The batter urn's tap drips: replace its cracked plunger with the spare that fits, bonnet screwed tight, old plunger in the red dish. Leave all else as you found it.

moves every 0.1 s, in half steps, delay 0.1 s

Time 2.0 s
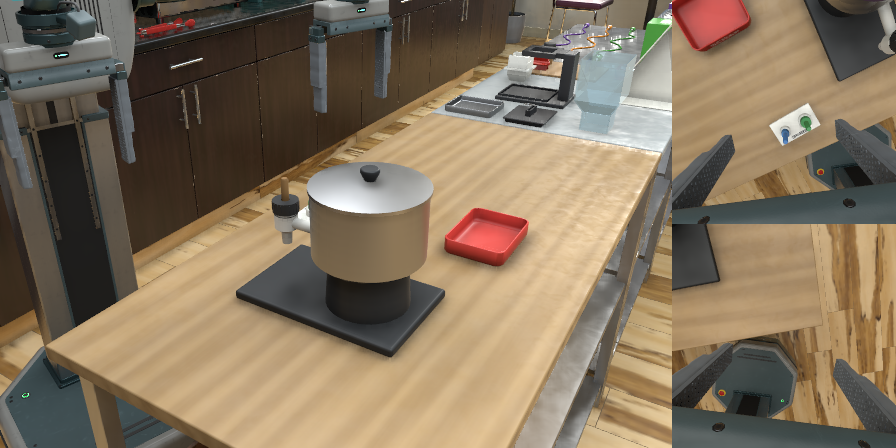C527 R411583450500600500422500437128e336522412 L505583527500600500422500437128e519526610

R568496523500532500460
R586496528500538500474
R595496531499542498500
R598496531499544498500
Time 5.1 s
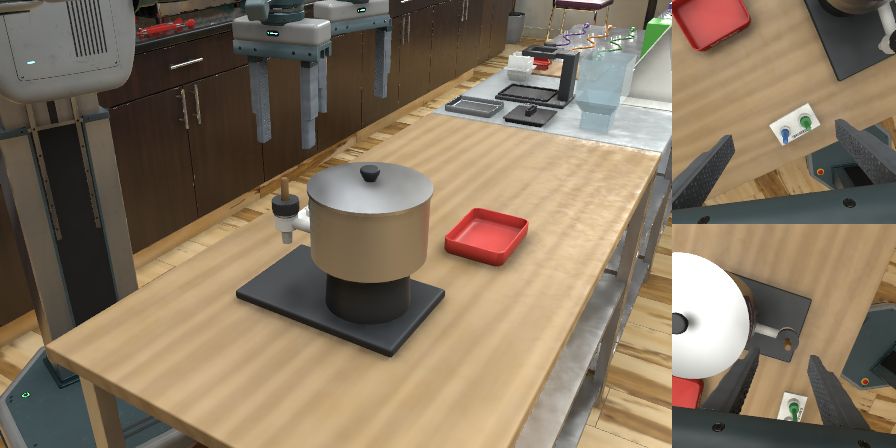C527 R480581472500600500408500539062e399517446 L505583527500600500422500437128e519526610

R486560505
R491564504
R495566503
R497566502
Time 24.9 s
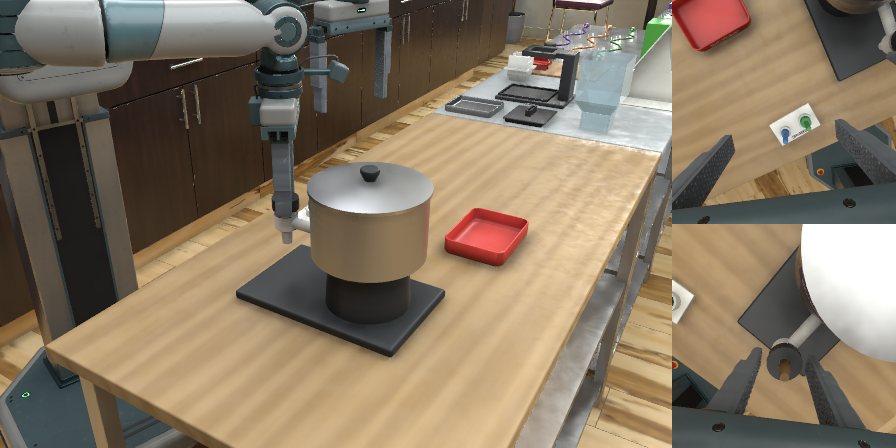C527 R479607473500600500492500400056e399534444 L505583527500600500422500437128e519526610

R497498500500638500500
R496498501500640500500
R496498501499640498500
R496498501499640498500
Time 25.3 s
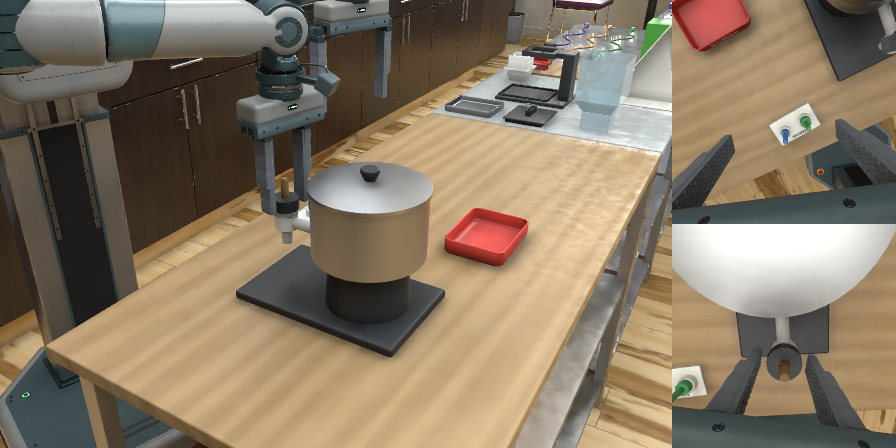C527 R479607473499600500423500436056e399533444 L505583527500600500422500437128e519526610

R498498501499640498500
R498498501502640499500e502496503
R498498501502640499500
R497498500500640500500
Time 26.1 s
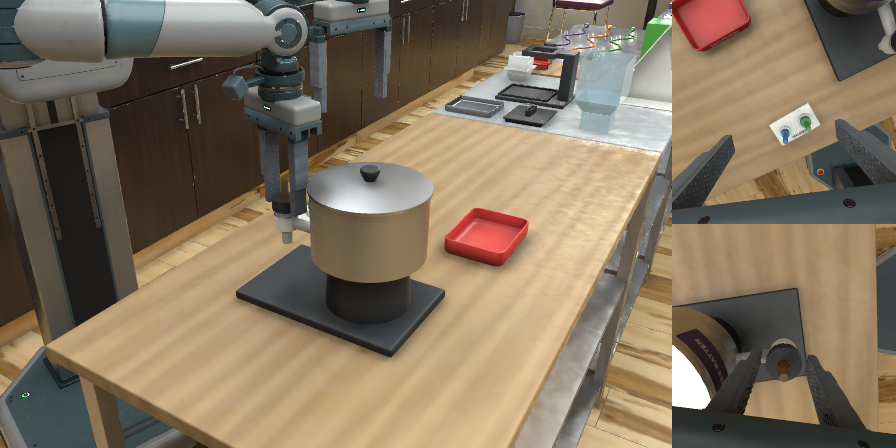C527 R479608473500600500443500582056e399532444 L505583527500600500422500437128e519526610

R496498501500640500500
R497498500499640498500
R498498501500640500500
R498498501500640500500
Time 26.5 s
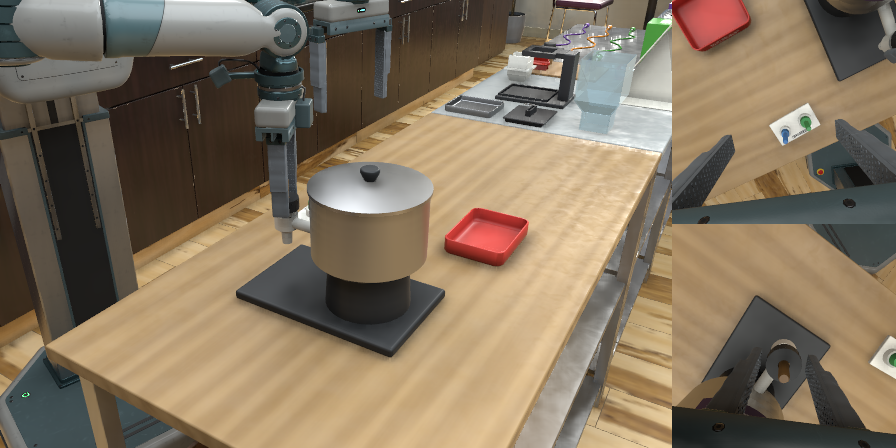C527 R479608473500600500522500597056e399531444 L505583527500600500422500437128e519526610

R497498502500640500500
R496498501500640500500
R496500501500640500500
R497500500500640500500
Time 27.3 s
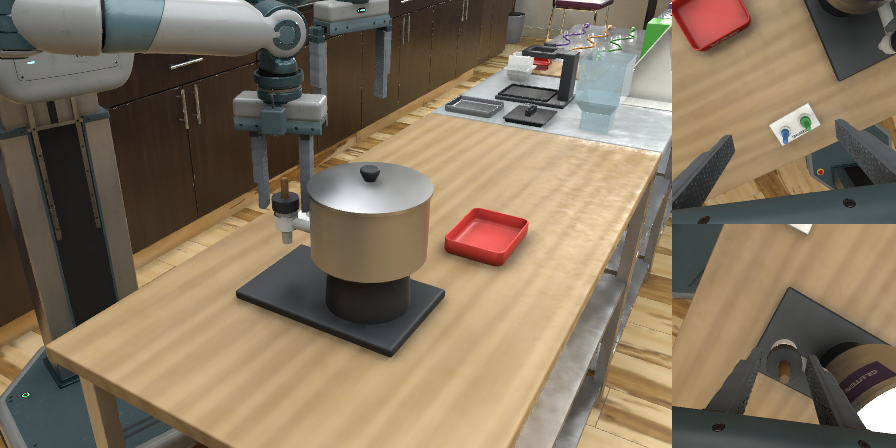C527 R479608473500600500595500470056e399529444 L505583527500600500422500437128e519527610

R497498502500560500500
R497498502500526500500
R497498500
R497498500500502500460
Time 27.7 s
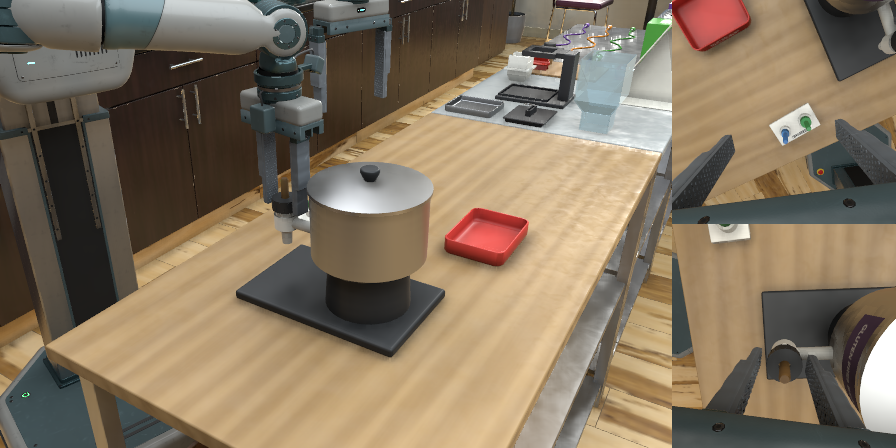C527 R479608473500600500573500431056e399528445 L505583527500600500422500437128e519527610

R497498500500500500460
R496498501500500500460
R496498501500498500490
R496498501500478500490
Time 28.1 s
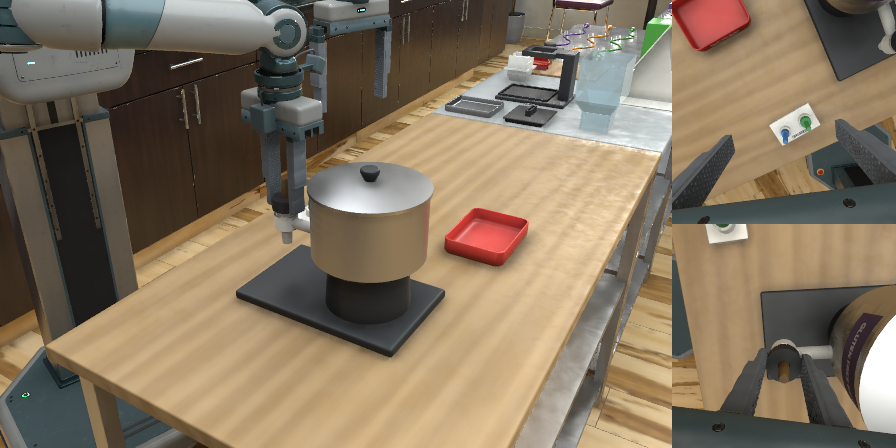C527 R479608473500600500572500431041e399528445 L505583527500600500422500437128e519527610

R496498501500442500490
R496498501500406500500
R496498501500380500500
R496498501500368500500
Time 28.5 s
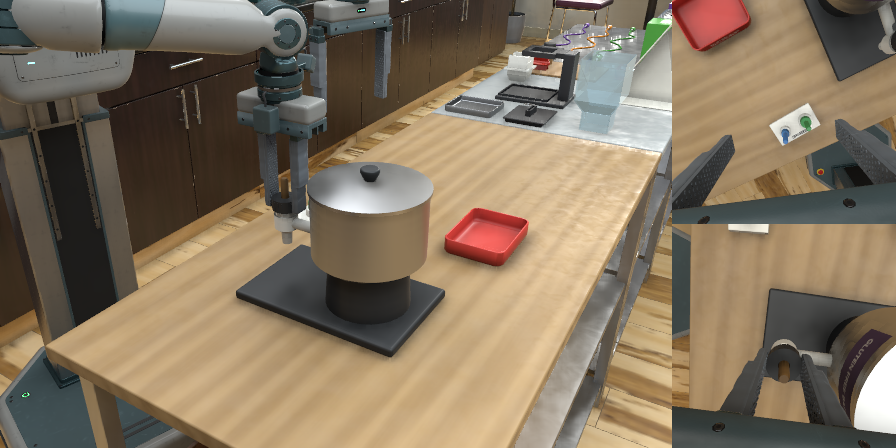C527 R479608473500600500588500453041e399528445 L505583527500600500422500437128e519527610

R496498501500362500500
R496498501500360500500
R496498501500360500500
R496498501500360500500
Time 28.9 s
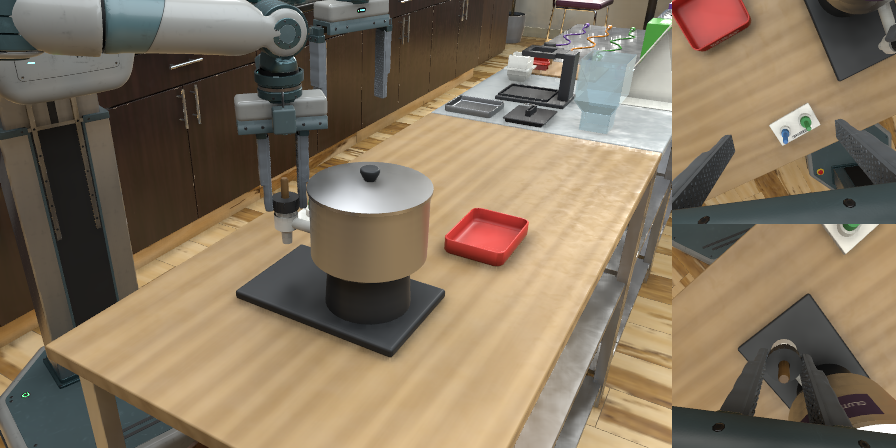C527 R479608473500600500595500530041e399530444 L505583527500600500422500437128e519527610

R496498501500360500500
R497498500500360500500
R498498501500360500500
R498498501500360500500
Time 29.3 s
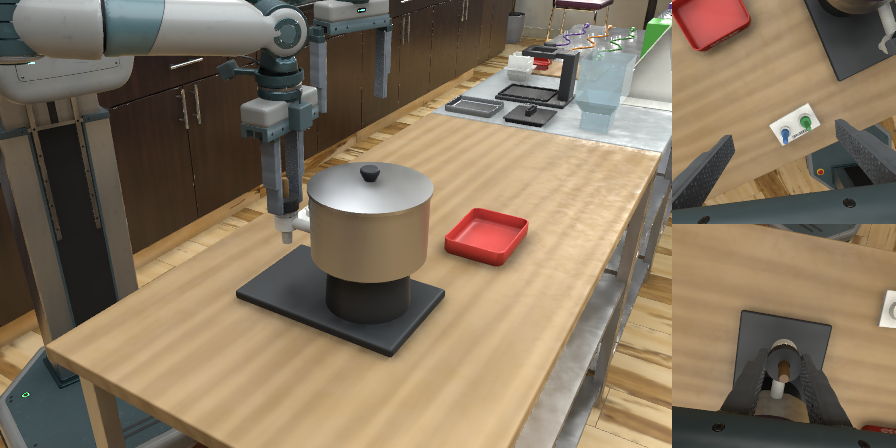C527 R479608473500600500543500590041e399531444 L505583527500600500422500437128e519527610

R497498502500360500500
R497498502500360500500
R497498502500358500500
R497498502500358500500
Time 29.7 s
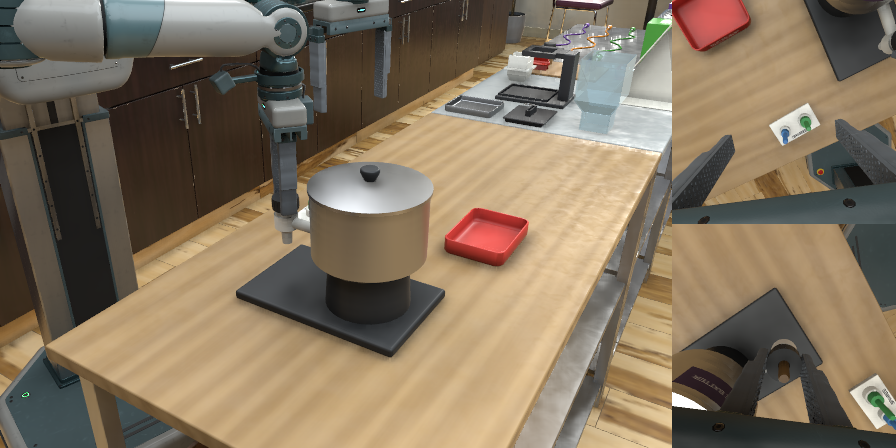C527 R479608473500600500462500593041e399532444 L505583527500600500422500437128e519527610

R497498502500360500500
R497498502500360500500
R497498502500360500500
R497498502500360500500
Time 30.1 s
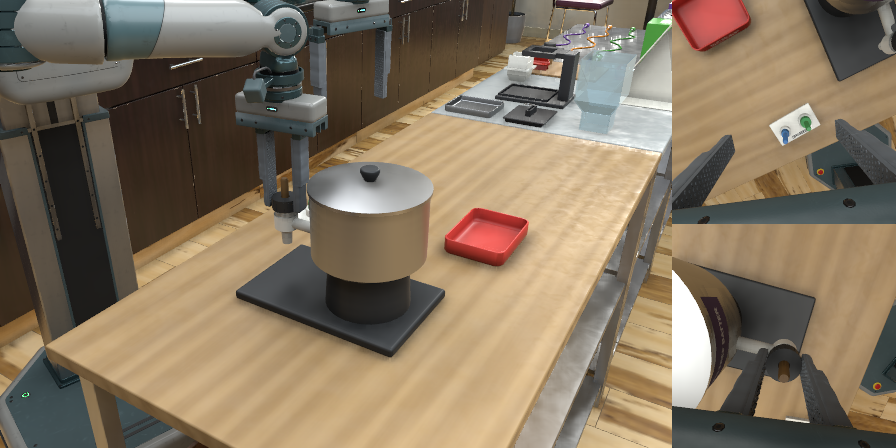C527 R479608473500600500406500535041e399533444 L505583527500600500422500437128e519527610

R497498502500360500500
R497496502500358500500
R497496502500358500500
R497496502500360500500
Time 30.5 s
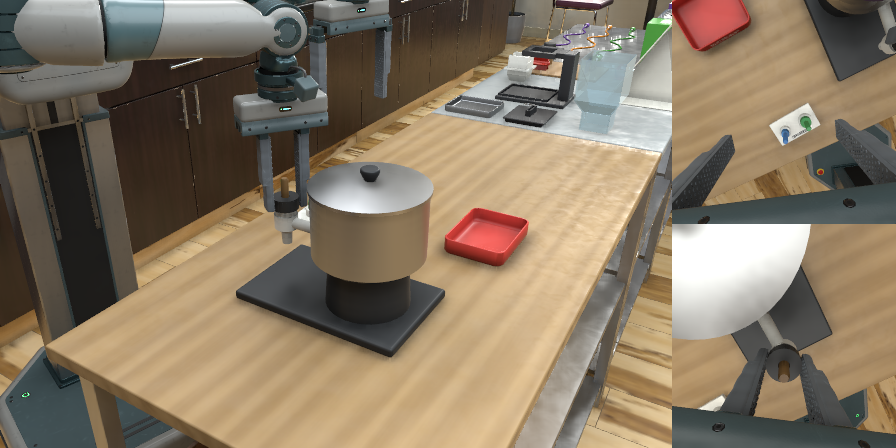C527 R479608473500600500411500454041e399533444 L505583527500600500422500437128e519527610

R497494502500360500500
R497494502500364500500
R497494502500372500500
R496494501500400500500
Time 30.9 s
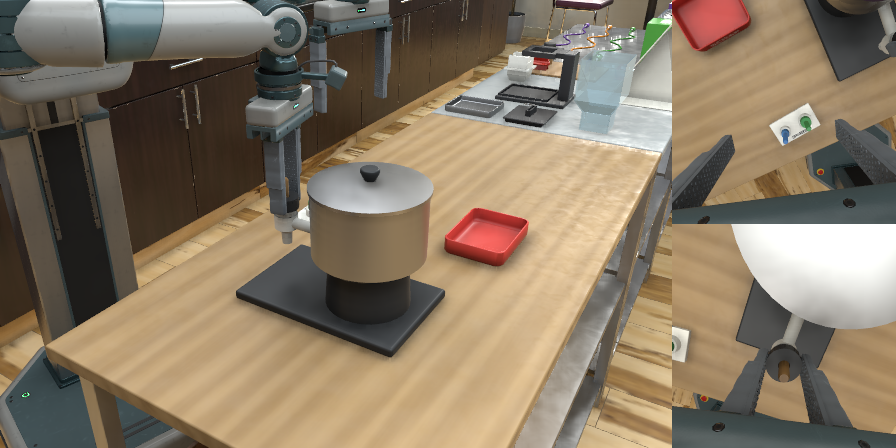C527 R479608473500600500474500404041e398534444 L505583527500600500422500437128e519527610

R496494501500440500500
R496496501500474500500
hold
hold
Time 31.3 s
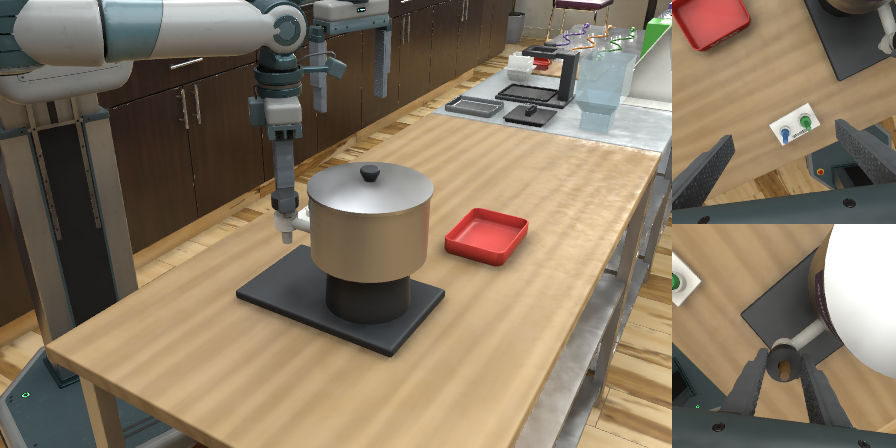C527 R479607473500600500518500402041e398534444 L505583527500600500422500437128e519526610

hold
R497476500
R496454501
R497430500
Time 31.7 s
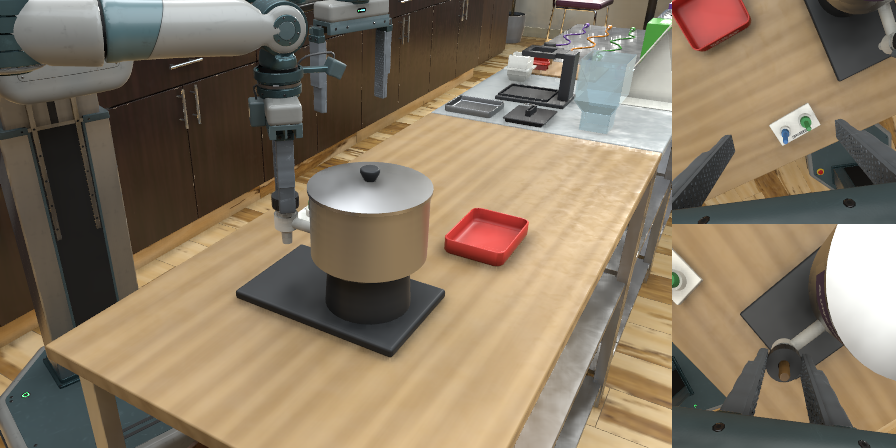C527 R479606473500600500519500402041e398533444 L505583527500600500422500437128e519527610

R494420499 L496498498499500498460
R484418494500502500500 L487498482499500498460
R467422481500504500500 L478500462500500500460
R439444462500508500500 L464502435502500499460
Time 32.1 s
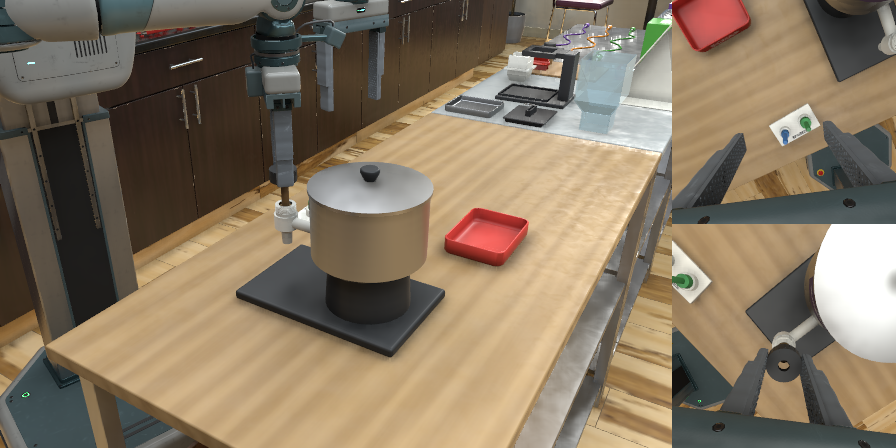C527 R478594473500600500518500402041e398526443 L505583526500600500422500437088e519527609

R414468443501514502500 L453504413502500499460
R395490434501516502500 L445504397500500500487
R390496431501516502500e403494429 L440504391e497494382
R390498431501516502500 L440504391e490494375
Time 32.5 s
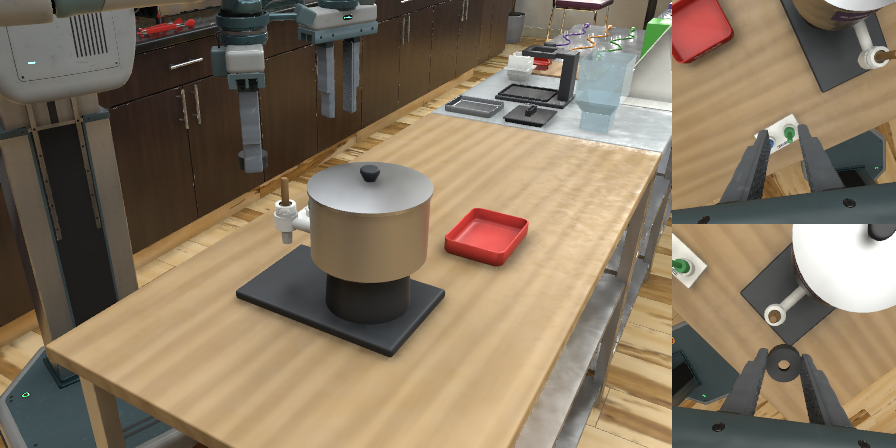C527 R466587465501600500512500401041e386522434 L499584513500600501422500437036e520526594

R390498434501518502500 L440504391499500498500e485494374
R390498433501518502500 L440506391e478496376
R391498432500518500500 L442506389
R395498434501516502500 L444504395
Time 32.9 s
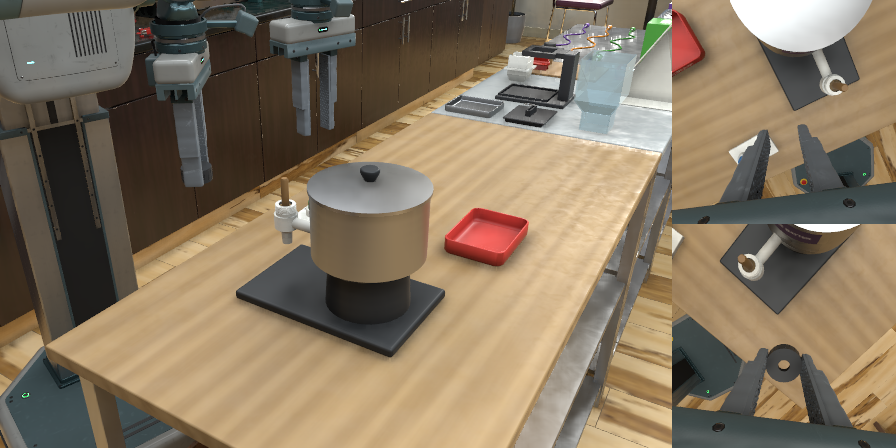C527 R448587453501600500502500400041e368521422 L489585494500600501423500437036e518525573

R405498442501514502500 L449504406
R423498454500512503500 L458504427
R445498468498508501500 L470502447
R468498483 L484500470
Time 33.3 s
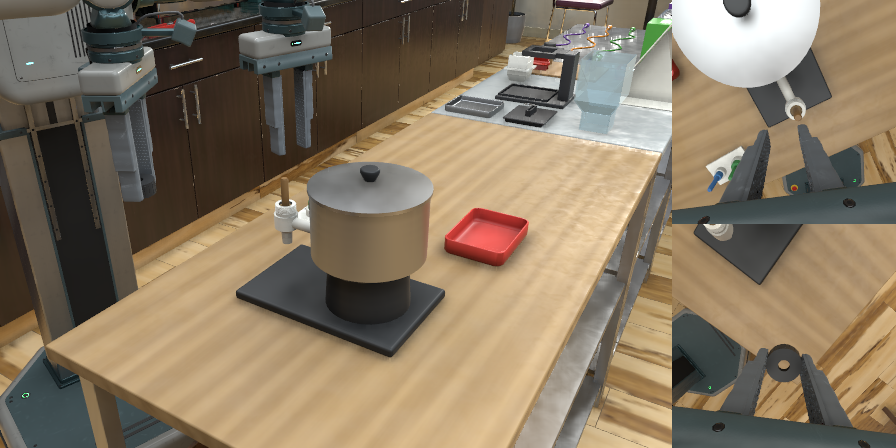C527 R432587442500600501493501400041e351522415 L481586477500600501422501437036e513525555

hold
R494498499
L498498501
hold
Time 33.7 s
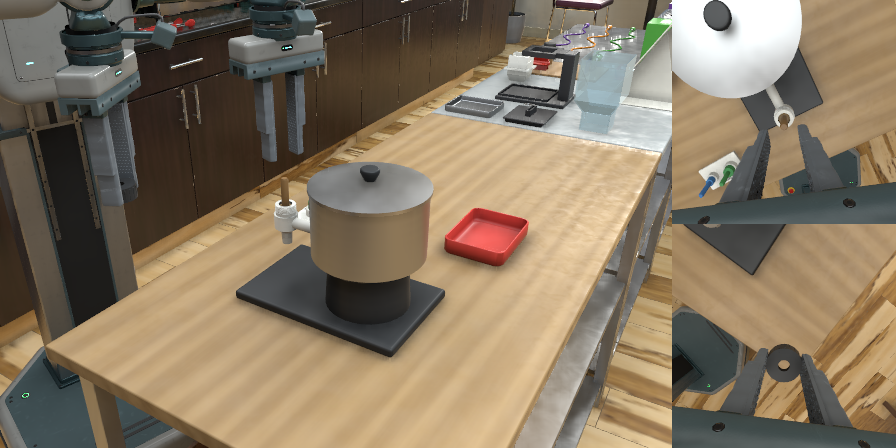C527 R428587439500600500491500400041e347522414 L479587473500600500422500437036e512525551

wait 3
R500498503 L498496504
hold
hold
R500498503
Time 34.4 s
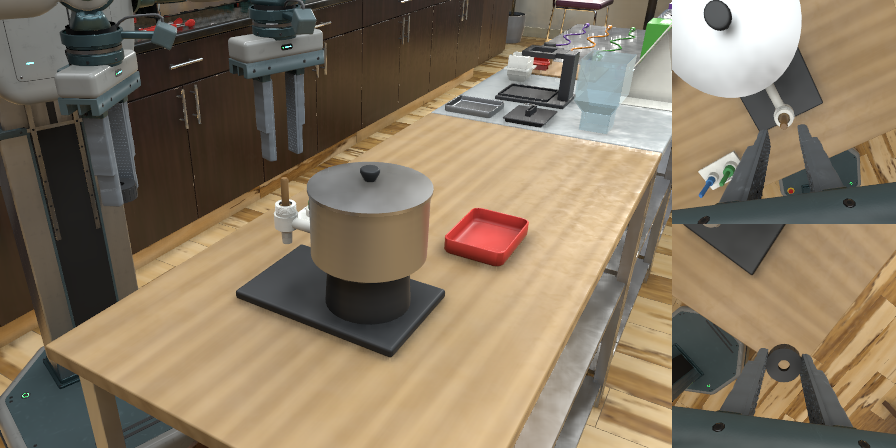C527 R428587439500600500491500400041e347522414 L479586473500600500422500437036e512525551

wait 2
L498514501
L497532502
L497548502
L498552501
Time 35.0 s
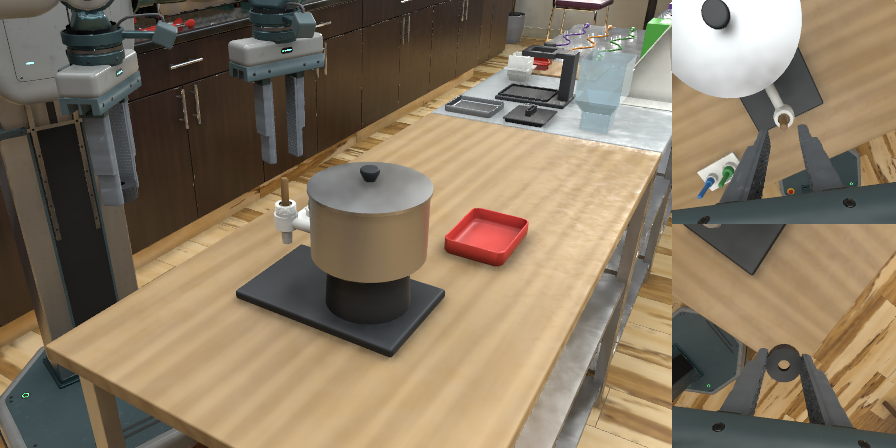C527 R428587439500600500491500400041e347522414 L479589473500600500422500437036e512526551

L498552501
L498548501
L497542502
L497534502
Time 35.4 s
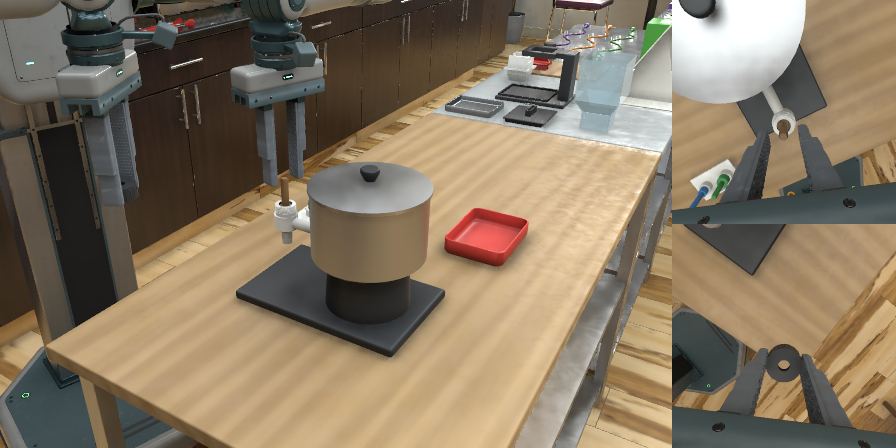C527 R428587439500600500491500400041e347522414 L479598473500600500422500437036e512531551

L498522501
hold
hold
L500498503500500500464
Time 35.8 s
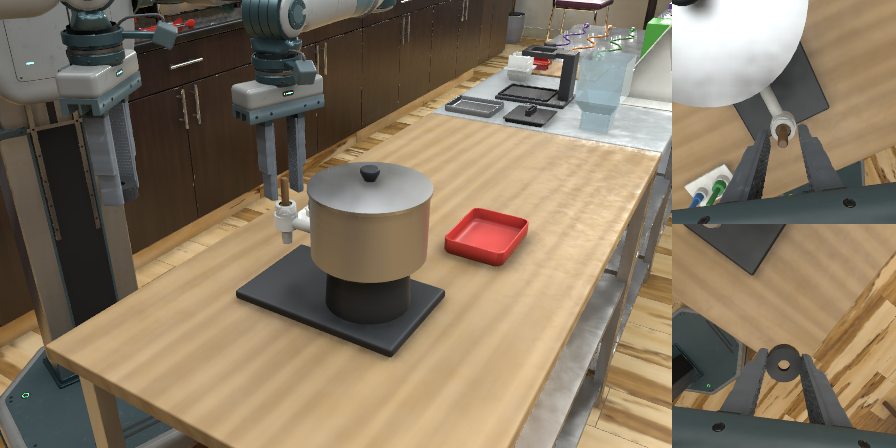C527 R428587439500600500491500400041e347522414 L479603473500600500422500437036e512534551

hold
hold
hold
hold
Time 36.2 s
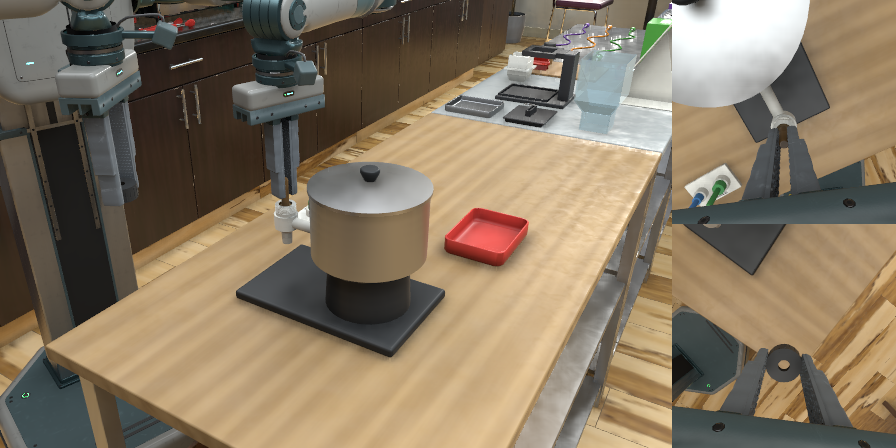C527 R428587439500600500491500400041e347522414 L479603473500600500422500437011e512534551

hold
L498476501
L498452501
L502426503
L510422510500498500500e502454510
L540444528500494500500
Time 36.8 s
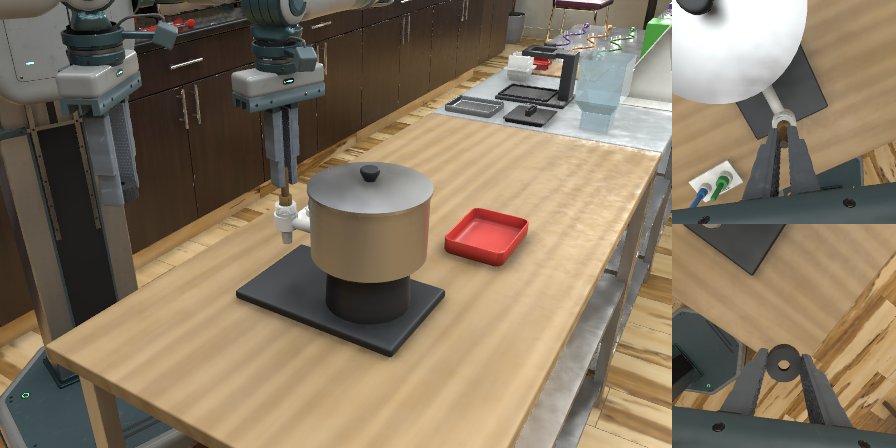C527 R428587439500600500491500400041e347522414 L479597473500600500422500437011e512531551

L571480548500490500500
L595512562500486500500
L606530567500484500500
L609538568500484500500
